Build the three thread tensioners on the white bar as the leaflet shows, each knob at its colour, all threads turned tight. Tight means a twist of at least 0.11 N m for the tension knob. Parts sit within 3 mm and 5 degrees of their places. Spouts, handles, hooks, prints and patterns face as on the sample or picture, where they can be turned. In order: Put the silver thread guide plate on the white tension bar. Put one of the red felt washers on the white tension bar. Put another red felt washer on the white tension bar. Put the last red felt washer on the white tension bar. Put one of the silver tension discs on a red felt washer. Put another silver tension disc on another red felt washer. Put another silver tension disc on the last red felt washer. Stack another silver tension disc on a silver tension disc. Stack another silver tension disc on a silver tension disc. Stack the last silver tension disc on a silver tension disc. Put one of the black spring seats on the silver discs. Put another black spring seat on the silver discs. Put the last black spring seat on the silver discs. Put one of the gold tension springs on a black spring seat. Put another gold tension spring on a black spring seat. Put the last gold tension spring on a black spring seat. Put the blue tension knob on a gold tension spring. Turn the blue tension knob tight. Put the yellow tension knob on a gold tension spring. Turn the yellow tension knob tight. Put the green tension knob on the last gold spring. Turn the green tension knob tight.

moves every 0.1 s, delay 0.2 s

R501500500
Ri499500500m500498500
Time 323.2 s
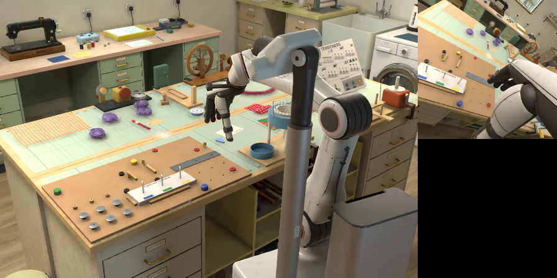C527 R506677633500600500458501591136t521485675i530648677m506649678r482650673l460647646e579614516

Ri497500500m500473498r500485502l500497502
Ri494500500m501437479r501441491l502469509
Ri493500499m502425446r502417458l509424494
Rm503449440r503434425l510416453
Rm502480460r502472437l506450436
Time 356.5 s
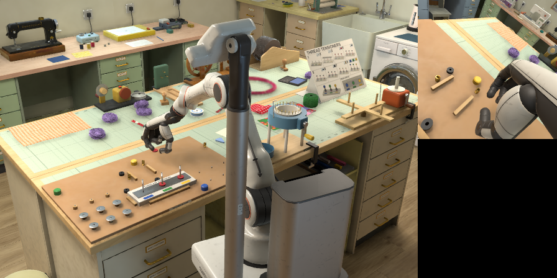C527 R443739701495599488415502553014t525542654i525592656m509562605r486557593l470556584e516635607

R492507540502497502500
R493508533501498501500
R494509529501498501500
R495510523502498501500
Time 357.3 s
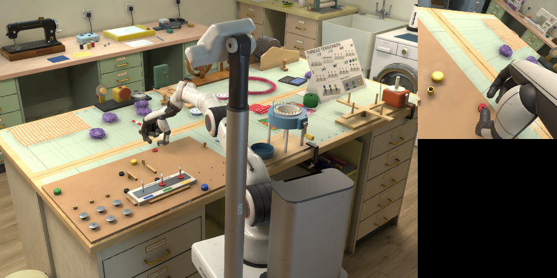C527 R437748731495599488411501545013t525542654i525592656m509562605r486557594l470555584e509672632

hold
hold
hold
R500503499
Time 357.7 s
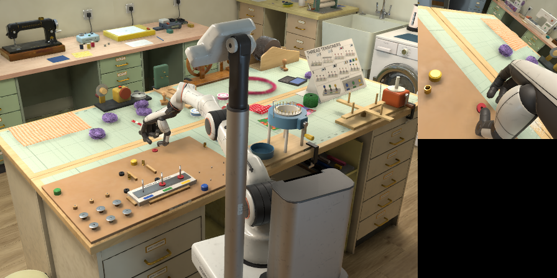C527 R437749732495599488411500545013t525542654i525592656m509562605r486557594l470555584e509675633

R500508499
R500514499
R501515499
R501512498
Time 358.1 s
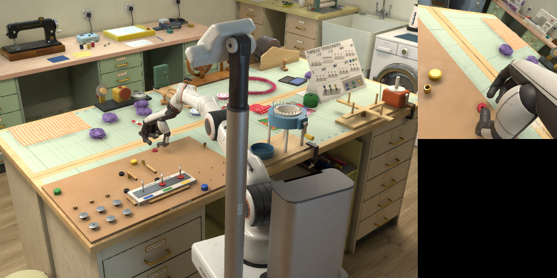C527 R437750732495599489411500545013t525542654i525592656m509562605r486557594l470555584e509675633

R501506499
hold
hold
hold
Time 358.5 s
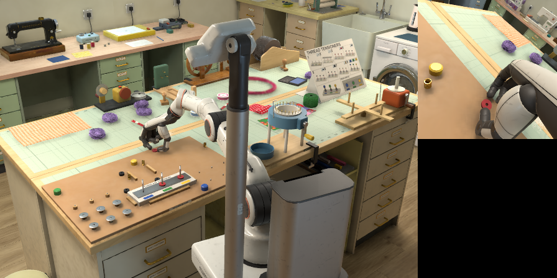C527 R437756732495599488411500545013t525542654i525591656m509562605r486557594l470555584e509676633

hold
hold
R501499498
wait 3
Rt499504500i500495500
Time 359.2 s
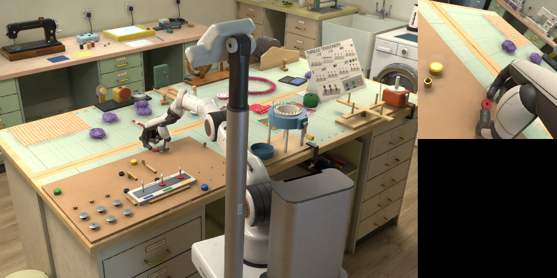C527 R437756732495599489411500545013t525542654i525591656m509562605r486557594l470555584e509676633

hold
Rt500504500i501495500
Ri501495500
Rt500499500i500498500
Rt500502498i500497498m500500499r500500499l500500499
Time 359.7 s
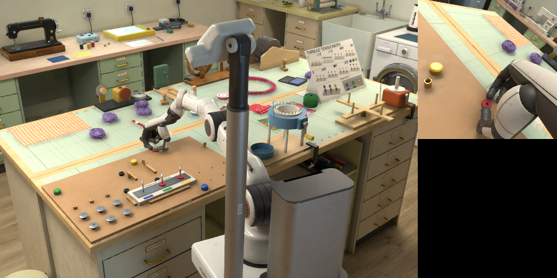C527 R437756732495599489411500545008t524546655i525587657m509562605r486557594l470555584e509676633

Rt501506497i501494496m500499495r500500496l501501496
Rt502510496i502491496
R501497499m500500495r500500496l501501496
R501493499t501509497i501492497m500500495r500500496l501501497
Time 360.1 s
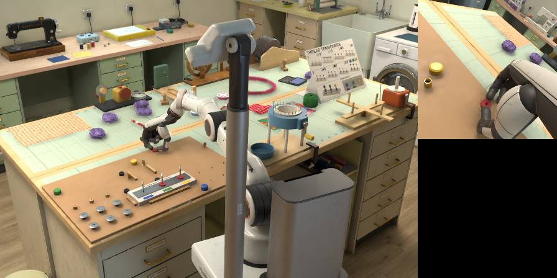C527 R437756732495599489411500545006t524545654i525585656m509562603r486557592l470556583e509676633

R501485496m500500496r500501496l501501497
R500476492m500500496r500501496l500501497
R500471483t501510496i501491496m500500496r500501496l500501497
R500473472m500500496r500501496l500501497
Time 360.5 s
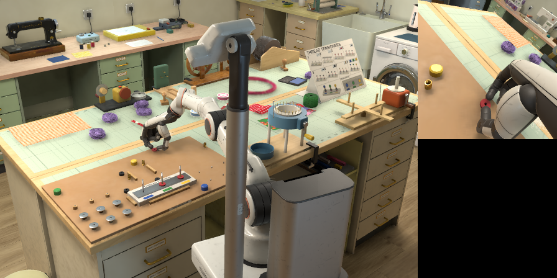C527 R437753732495599488411500545006t524546655i525584656m509561597r486557587l470557578e509674632

R500477463t502512495i502490495m500501496r500501496l500501497
R500481455
R501485450m500502498r499502498l500501498
R500486445
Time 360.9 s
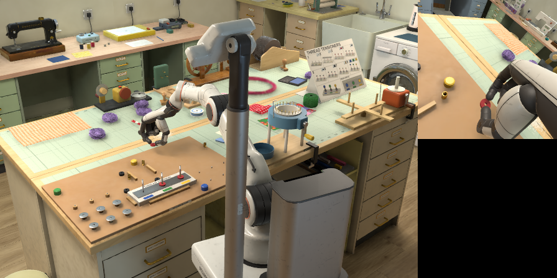C527 R437743723494599489411500545006t524546655i525585657m509562592r486558582l469559574e511655624

R500487445
R500489444
R500490443
R500491445
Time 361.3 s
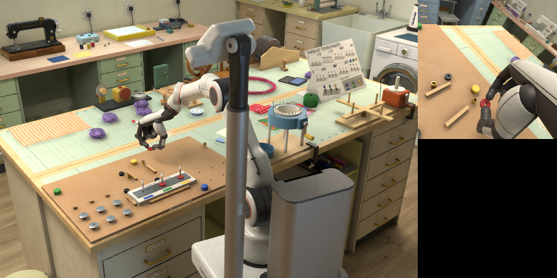C527 R437736699494599490411499545007t524546655i525585657m509564590r486560580l469560572e514635607

R499491444
R499493444
R500494443
R500495444
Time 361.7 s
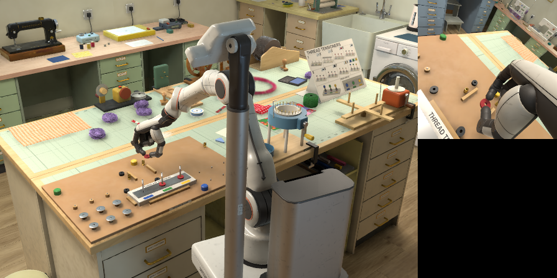C527 R436732678494599490411499546007t524546655i525585657m509564590r486560580l469560572e518623589

R499497445
R500502453
R500507463
R500509476
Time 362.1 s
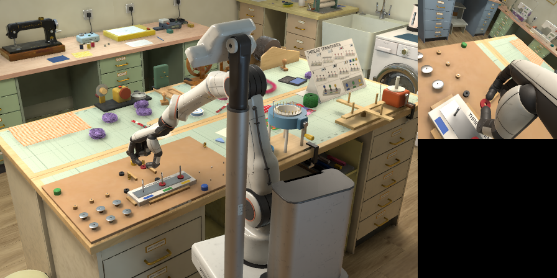C527 R436730654494599490411499545007t524546655i525585657m509564590r486560580l469560572e525616573

R500508488499500500500
R501504496
R501501500
hold
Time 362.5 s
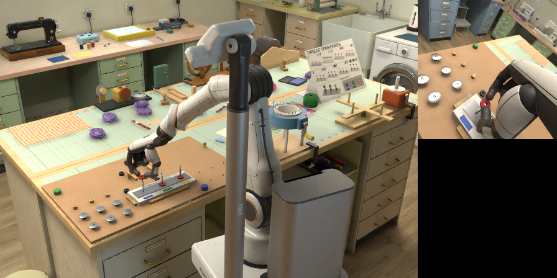C527 R436733639495599489411500545007t524546655i525585657m509564590r486560580l469560572e527614567

hold
hold
hold
hold
hold
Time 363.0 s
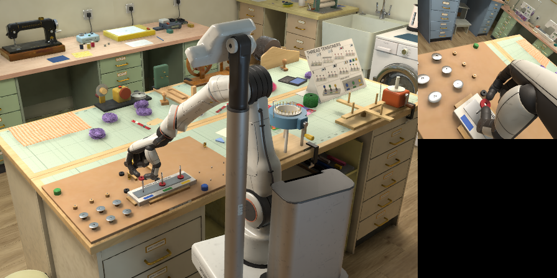C527 R436734639495599489411500545007t524546655i525585657m509564590r486560580l469560572e527614568

R501500501
R501501501
R502502501
R502503501
R502505501
R502508501
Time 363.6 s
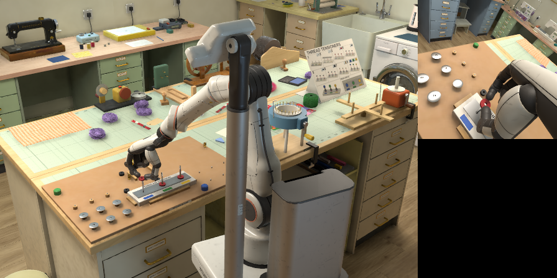C527 R436735640495599489411500545007t524546655i525585657m509564590r486560580l469560572e526615568

R502514500
R501521499
R501525499
R501523500
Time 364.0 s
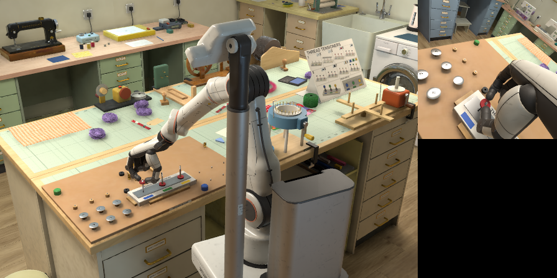C527 R436738640495599489411500545007t524546655i525585657m509564590r486560580l469560572e525615570

R501516500
R501508500
R501502500
hold
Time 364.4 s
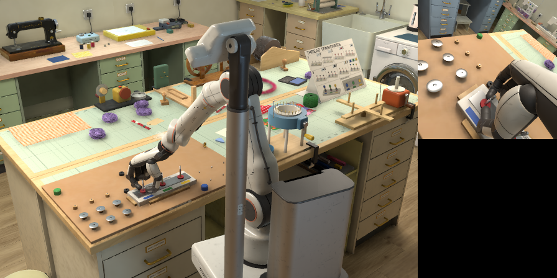C527 R436749640495599489411501545007t524546655i525585657m509564590r486560580l469560572e521617575

hold
Rt501506498i501495498
R501498499t501500500i500499500
R501495499t500499500i500501500
R500489499t500498500i500502500
R498479498t500497500i500503500
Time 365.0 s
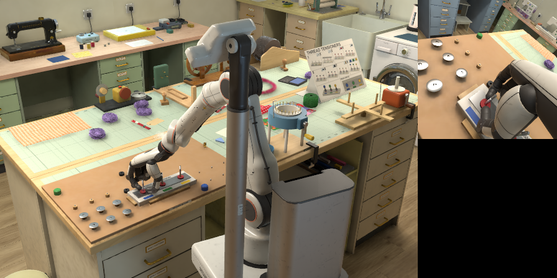C527 R436749640495599489411500545007t524546655i526585657m509564590r486560580l469560572e521617575

R493471495500499500500t500493500i499508500m500498507r500500504l501498505
R484472489500498500500t500495500m500497510r500498505l500498504
R476481484499497500500i499505500m500498510r500498509l501497508
R469497480499496500500m500500508r500498507l500500505
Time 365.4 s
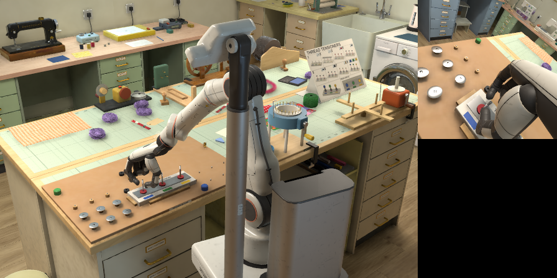C527 R435741639494599489411500545013t525542655i525589657m509563591r486560581l469559573e524616571

R465511478500496500500r500500505l500501504
R467520479500497500500m500501503r500500503l500500502
R474521483500497501500r500500503
R483518488m500500501l501499501
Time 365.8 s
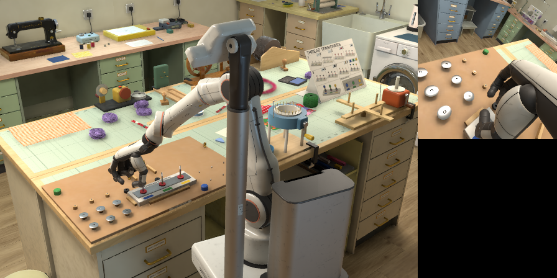C527 R422739631496599488408501540017t524539655i524594657m509561604r486558590l469558581e520616571

R492512494l501499501
R498506498r500500501l501499501
R501502499500500501500l501499502
hold
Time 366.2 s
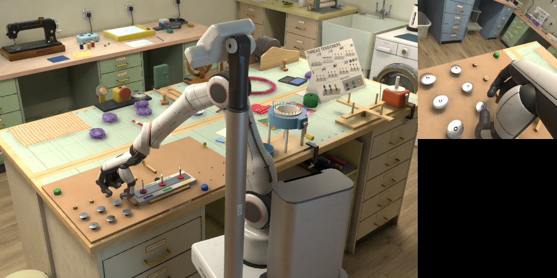C527 R413746626496599488407501537017t524539655i524594657m509562605r486557593l469557583e513619574

hold
R501501500
R501505500
R501509500
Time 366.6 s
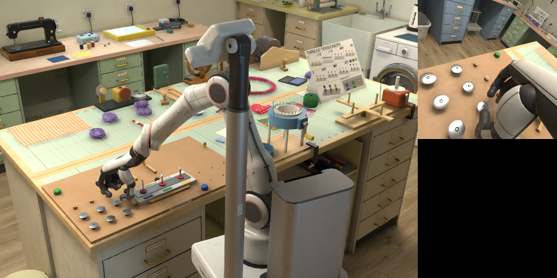C527 R413747625496599488407500538017t524539655i524594657m509561605r486557594l470555585e512619574

R502510500
R502507499
R501503499
hold
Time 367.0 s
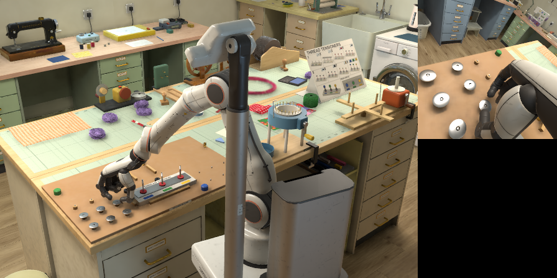C527 R413751626496599488407500537017t524539655i524594657m509561605r486557594l470555585e511620576

R501499500
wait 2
Rt500505500i501495500
hold
Rt500504500i500495500
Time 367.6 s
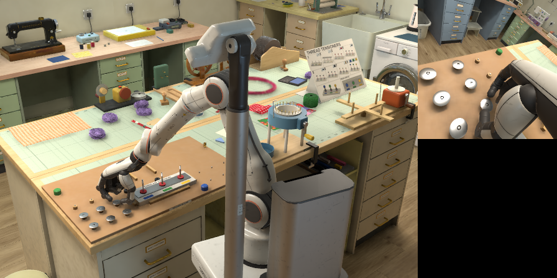C527 R413752625496599488407500538017t524539655i524594657m509561605r486557594l470555585e510620576

Rt500502500i500495500
Rt500502500i500495500
Rt500499499i500498499
Rt500503497i501495497m500500497r500500497l500501497
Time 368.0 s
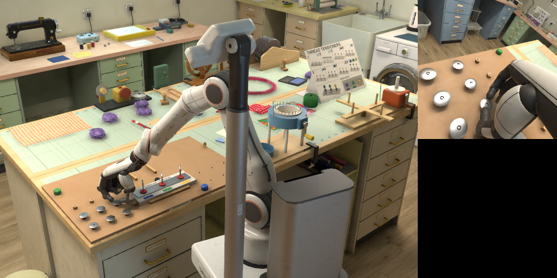C527 R413752625496599488407500538010t525544655i525588657m509561605r486557594l470555585e510620576

Rt501508496i502492495m500499495r500500496l501500496
R501498500t501509496r500500496l501501496
R502494500t501511496i502490496m500500495r500500496l501501496
R503486500i501490496m500500495r500500496
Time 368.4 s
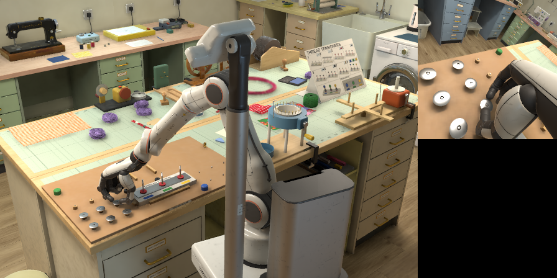C527 R413752625496599488407500538010t525542654i525587656m509561601r486557591l470556581e510620576

R505477502m500500496r500501496l500501497
R512470506m500500496r500501496l500501497
R521465512m500500496r500501496l500501497
R529468516
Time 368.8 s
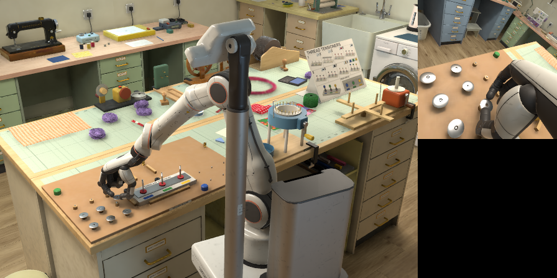C527 R414745626495599488407500538010t525543655i525587657m509561595r486558586l470558577e513619574

R536473520m500501497r500501496l500501497
R537482521
R533493519
R525502514m500502499r499502499
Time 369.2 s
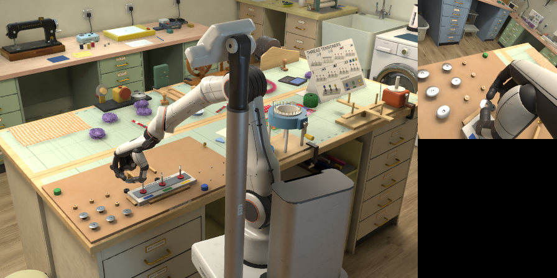C527 R427732634494599489407499538010t525543655i525587657m509562591r486559581l469559573e523615569

R514507507
R507507503
hold
hold
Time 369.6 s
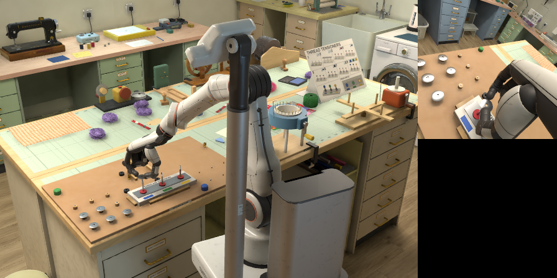C527 R435733639495599488407500538011t525543655i525587657m509563590r486560580l469559572e526615569

hold
R501500500
R501501500
R501502500
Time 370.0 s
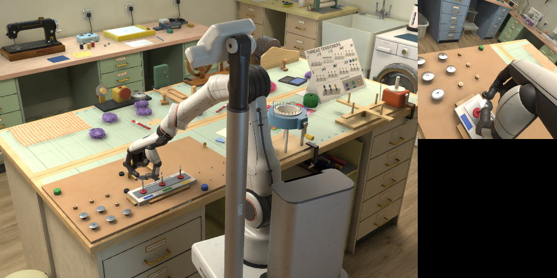C527 R436734639495599488407500538011t525543655i525587657m509564589r486560580l469559572e526615570

R501503499
R501506499
R502509499
R502514500
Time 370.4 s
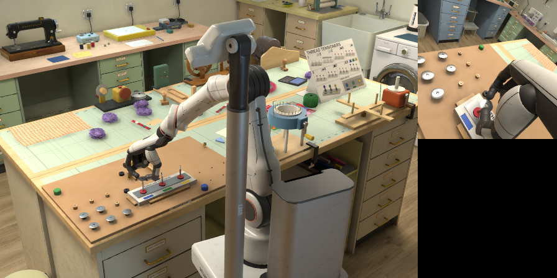C527 R436735639495599488407500538011t525543655i525587657m509564589r486560580l469559572e525615570

R502519500
R501522499
R501521499
R501513500
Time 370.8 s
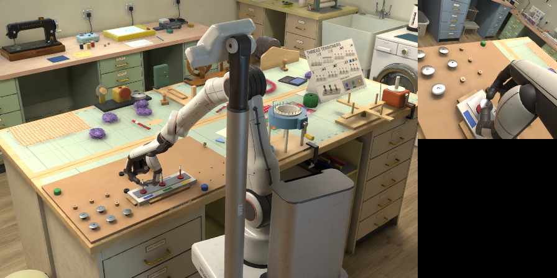C527 R436742639496599488407500537011t525543655i525587657m509564589r486560580l469559572e523616573

R501506500
hold
hold
hold
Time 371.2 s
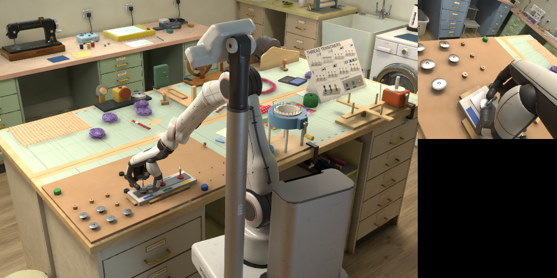C527 R436748639496599488407500537011t525543655i525587657m509564589r486560580l469559572e521617576

Rt500505498i501495497
R501497499t500501500i500499500
R501494499t500499500i500501500
R501489499t500498500i500502500
R500480496t500497500i500503500
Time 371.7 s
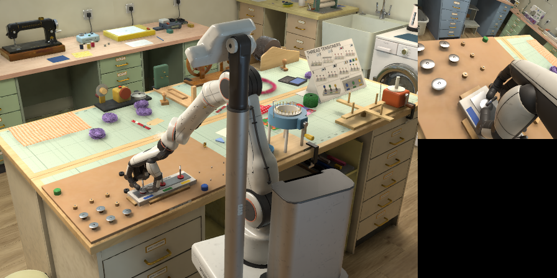C527 R436747639496599488407500538012t525542655i525587657m509564589r486560580l469559572e521617576

R498474491500499500500t500496500i499506500m500499506r500498505l500499502
R493478480500498500500t500498500m500499508l501497508
R489487469500497500500m500500508r500496506l500498505
R485500459500496500500m499500508r500499508l500499503
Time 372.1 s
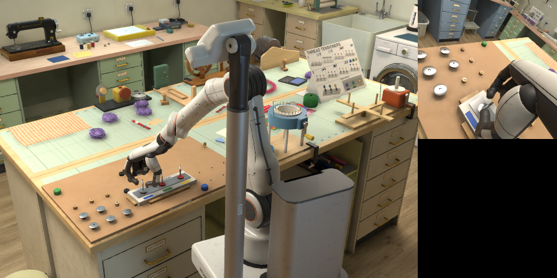C527 R435740637495599488407500537016t524540655i525591657m509563591r486560581l469559573e524616571

R483510454499495500500m499499507l501498504
R484518457499496500500m500499505r500501505
R488519468500497500500r500500503l501499503
R494517481l501500502
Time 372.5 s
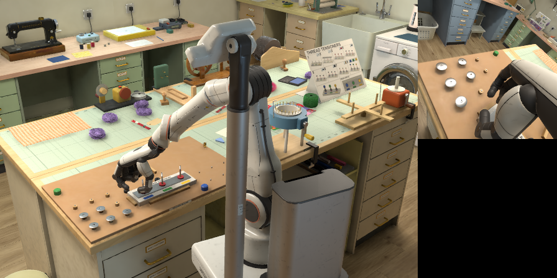C527 R429739621497599488405500532018t524539655i524594657m509562603r486557591l469556580e526614565

R498513491m500500501
R500507497l500501502
hold
hold
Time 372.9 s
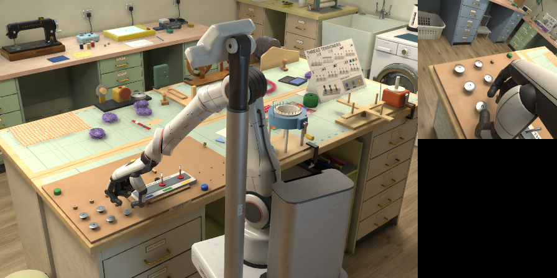C527 R425747611498599489404501529018t524539655i524594657m509562605r486557594l470554583e523615566

hold
R501502500
R500505500
R500509500
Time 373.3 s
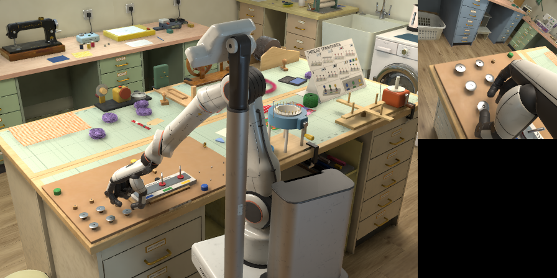C527 R425747611497599488404501529018t524539655i524594657m509561605r486557594l470555585e522615566

R501510500
R502508500
R501503500500500501500
hold
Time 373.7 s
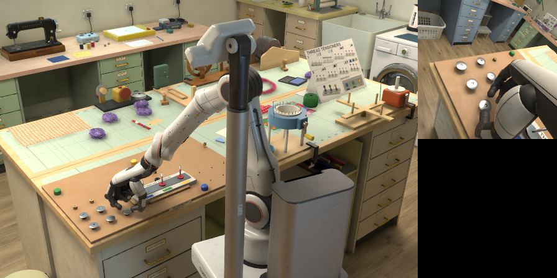C527 R425751611497599488404501529018t524539655i524594657m509561605r486557594l470555585e520616568

hold
hold
Rt500505500i501494500
hold
Ri501494500
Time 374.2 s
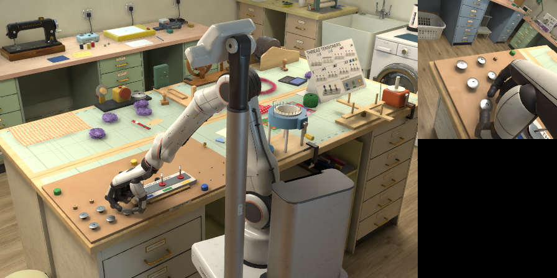C527 R425752611496599488404500529018t524539655i524594657m509561605r486557594l470555585e519616568

Rt500502500i501494500
Rt500500499i500496498m500500499r500500499l500500499
Rt501505497i501494496m500500496r500500496l501500496
Rt501509496i501492495m500500495l501501496
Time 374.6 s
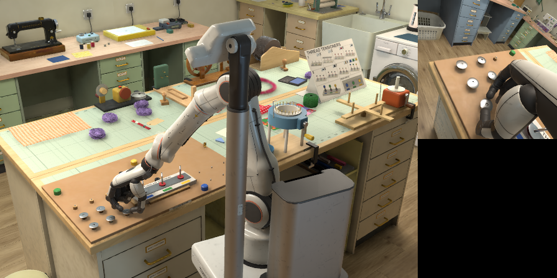C527 R425752611496599488404500529011t524543655i525589657m509561605r486557594l470555585e519616568

Rm500500495r500500496l501501496
R501498500t501511496i501491496m500500495r500500496l501501496
R501495500i502491497m500500496r500500496
R502487501m500500496r500501496l500501497
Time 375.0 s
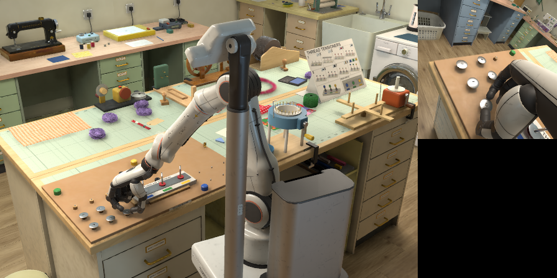C527 R425752611496599488404500529011t524542655i525587656m509562601r486557590l470556581e519616568

R504477503m500500496r500501496l500501497
R508470510m500500496r500501496l500501497
R514468519500501500500i501490495m500501496r500501496l500501497
R520471528
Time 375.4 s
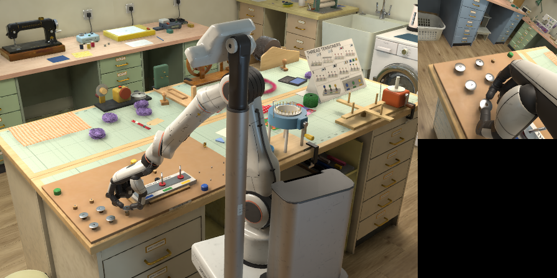C527 R425747611496599488404500529010t524543655i526587657m509562594r486558584l470558576e523615566

R525475536499502499500m500502498r499502498l500501498
R528480540499503499500
R529483543500503499500
R529489543500502499500m500500499r500502499
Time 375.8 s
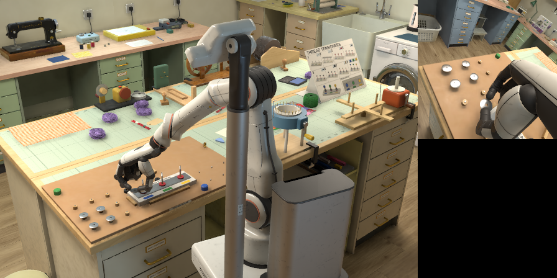C527 R431735620496599488405499531011t524543655i525587657m509563590r486558581l469559573e529614563

R530495544500502499500
R528501540500502499500
R523506533501502500500
R517509524501502500500
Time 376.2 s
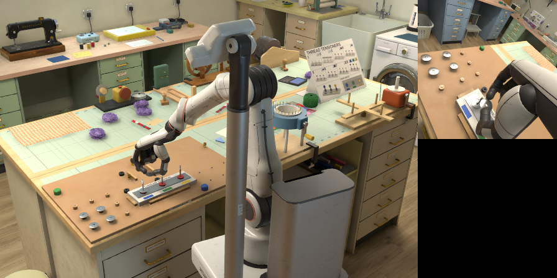C527 R445729641495599488406500535011t524543655i525587657m509564589r486561579l469559572e530614567

R510510514
R504507505
hold
hold
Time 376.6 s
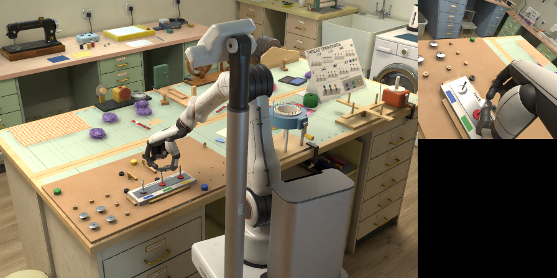C527 R452732652495599488407500537011t524543655i525587657m509564589r486561579l469559572e529615573

hold
hold
R501500499
R501501499
